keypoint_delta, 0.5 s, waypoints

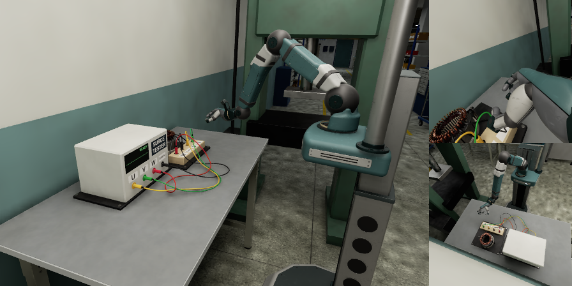R -40 383 1433, -88 46 8, 5 -8 100, 28, tips 16 17 107, 16 77 108, 7 44 74. Base. Camera 572, 1 34 94, 100 -2 0

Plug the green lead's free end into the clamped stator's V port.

done
